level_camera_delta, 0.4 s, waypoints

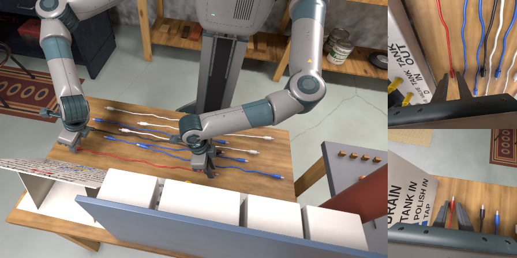R -415 772 466, -34 94 6, 17 0 99, 26. L 113 771 374, 34 94 -5, 16 0 99, 26. Base. Camera 800, 5 80 59, 100 -6 0

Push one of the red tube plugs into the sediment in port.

R501513500500500500500 L500513501500500500500 B500500500
